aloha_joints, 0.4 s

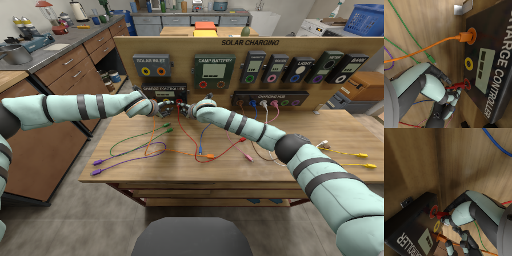R joints 66 27 -57 84 51 -50 -140, 633 60 95, 71 70 5, 7 0 -100, 0, tips 10 32 104, 13 49 106, 5 38 52. L joints 85 60 -86 103 -131 38 22, 605 94 115, 70 -70 -13, 1 -18 98, 13, tips 13 -21 104, 13 -57 105, 5 -36 62. Torso joints 243. Base. Head 0 42. Camera 143 1 504, 64 0 -76, 0 -100 0
[1.491, 1.050, -1.508, 1.805, -2.286, 0.661, 0.390, 0.16, 0.013, -0.021, 0.104, 0.013, -0.057, 0.105, 0.005, -0.036, 0.062, 1.152, 0.476, -1.003, 1.469, 0.893, -0.873, -2.435, 0.00, 0.010, 0.032, 0.104, 0.013, 0.049, 0.106, 0.005, 0.038, 0.052, 0.243, 0.000, 0.000, 0.000, 0.001, 0.741]

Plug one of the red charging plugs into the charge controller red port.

[1.461, 1.026, -1.512, 1.779, -2.319, 0.642, 0.408, 0.16, 0.013, -0.021, 0.104, 0.013, -0.057, 0.105, 0.005, -0.036, 0.062, 1.166, 0.470, -1.007, 1.431, 0.912, -0.851, -2.464, 0.01, 0.017, 0.059, 0.091, 0.019, 0.023, 0.092, 0.005, 0.038, 0.052, 0.243, 0.000, 0.000, 0.000, 0.000, 0.741]
